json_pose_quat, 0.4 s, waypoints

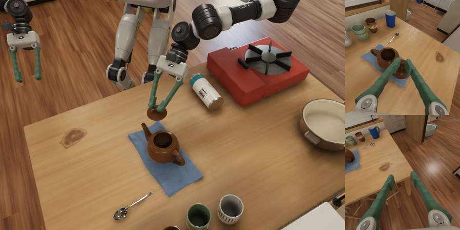R 632 -168 872, 72 39 -58, 47 -88 0, 50. L 633 330 879, 78 -16 -60, -20 -98 0, 14. Camera 1180 557 1559, -60 -19 -78, -30 95 0
{"right": {"position": [0.632, -0.168, 0.872], "rotation": [0.114, -0.861, -0.215, -0.446], "gripper": 0.050}, "left": {"position": [0.633, 0.330, 0.879], "rotation": [0.047, 0.890, -0.092, 0.444], "gripper": 0.014}}

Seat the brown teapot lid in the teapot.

{"left": {"position": [0.633, 0.339, 0.879], "rotation": [0.035, 0.891, -0.082, 0.445], "gripper": 0.000}}
